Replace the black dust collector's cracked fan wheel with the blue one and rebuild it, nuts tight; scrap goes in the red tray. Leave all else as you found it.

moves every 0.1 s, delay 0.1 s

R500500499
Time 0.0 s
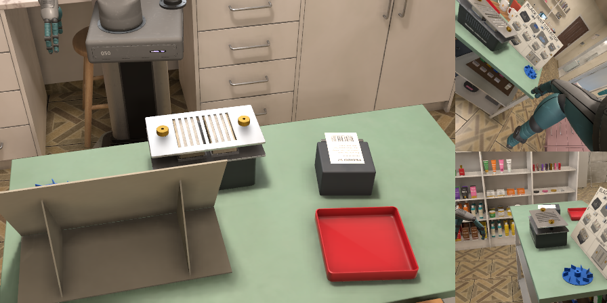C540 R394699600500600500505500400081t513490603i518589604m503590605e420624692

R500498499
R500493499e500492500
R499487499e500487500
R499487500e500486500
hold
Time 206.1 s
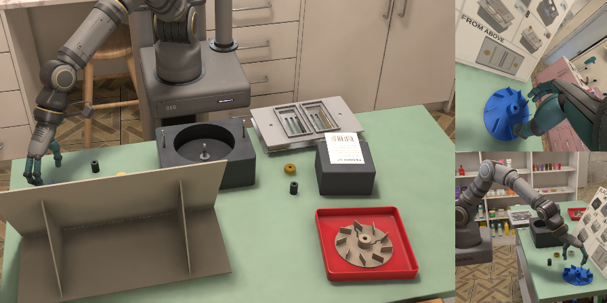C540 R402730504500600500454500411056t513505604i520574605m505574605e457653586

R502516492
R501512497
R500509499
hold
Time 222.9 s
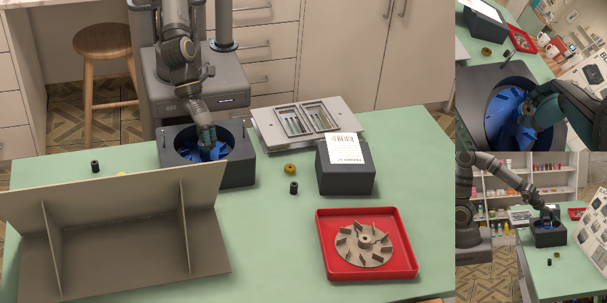C540 R489727527500600501538501407024t514520604i521557605m504557605e470637615

R500500499499529500500
R500500499499528500500
R500500499500529500500
R500500499500534500500
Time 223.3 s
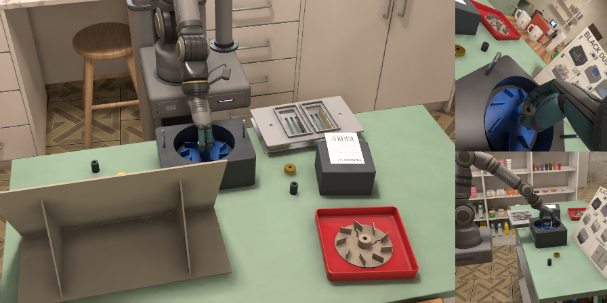C540 R489727527500600501510501400024t513520604i521556605m504557605e471637617

R499500499500546501500
R499500498499559501500
R499500498499570502500
R498499498499576502500
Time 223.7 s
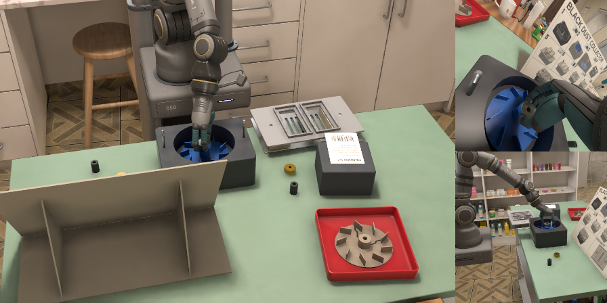C540 R489727527501600502462502408024t513520604i521556605m504557605e474638614

R498500499499578502500t502531487
R498500499500579501500
R499500500500580501500
R499500500501580501500t504530488i497486495m501486494
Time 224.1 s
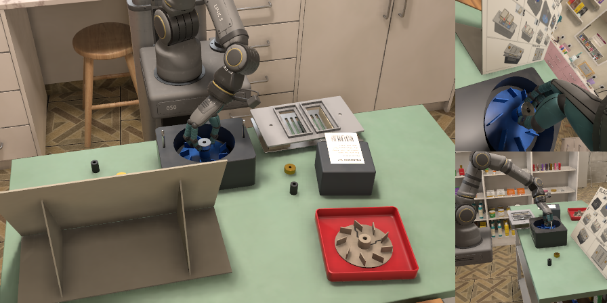C540 R489727527501600500406501466024t512519604i520555605m504556605e484643602

R499500501501580501500
R499500501501574501500t505529489
R500499501501553500500i498487496m499487495
hold
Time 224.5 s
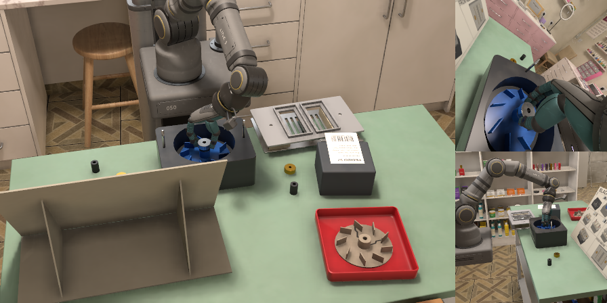C540 R489727527500600499414501550024t510519604i519555605m506557605e490655587

R500499500t506530489
Rt506526491i498488496m499488495
Rt505521494i499491497m500491497
Rt504520494
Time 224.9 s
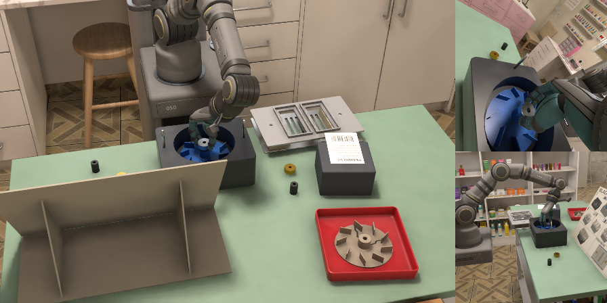C540 R489727527500600500429500570024t511519604i519556605m505557605e490658584

Rt501510498i499495499m500496499
R499500499500498500500t499500500i499500500m499500500
R499500499500491500500t499499500i500501500m500501500
R500500500500480500500t500499500i500501500m500501500
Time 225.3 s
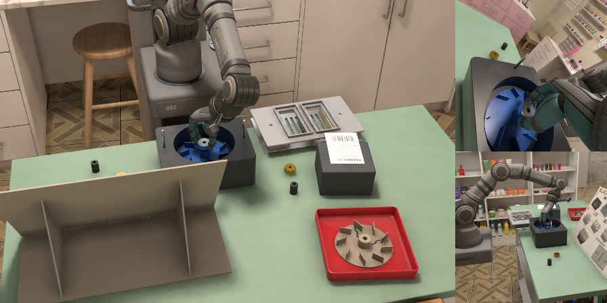C540 R489727527500600500428500570027t512518604i519557606m505558606e490658583

R500500500500463500500t500498500i500502500m500502500
R500500500500445500500t500497500i500503500m500503500
R499499500500431500500t500494500i500507500m500507500
R500499500500424501500t501496500m500505500
